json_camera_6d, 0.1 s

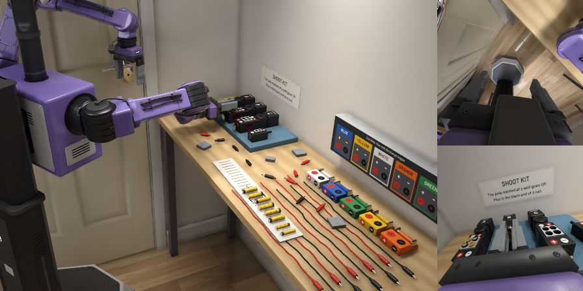R 58 -165 1823, 90 -19 39, 43 44 -79, 13. L -328 -251 1701, -2 88 48, 81 29 -50, 94. Base. Camera 823, 1 -88 -48
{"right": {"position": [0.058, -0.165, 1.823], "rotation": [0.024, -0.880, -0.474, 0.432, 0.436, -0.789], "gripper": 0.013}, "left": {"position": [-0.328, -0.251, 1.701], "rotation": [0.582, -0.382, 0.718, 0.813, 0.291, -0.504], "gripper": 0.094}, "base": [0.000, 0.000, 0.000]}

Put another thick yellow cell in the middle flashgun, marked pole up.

{"right": {"position": [0.057, -0.158, 1.826], "rotation": [0.011, -0.876, -0.482, 0.432, 0.439, -0.788], "gripper": 0.000}, "left": {"position": [-0.328, -0.251, 1.701], "rotation": [0.582, -0.382, 0.718, 0.813, 0.290, -0.504], "gripper": 0.094}, "base": [0.000, 0.000, 0.000]}
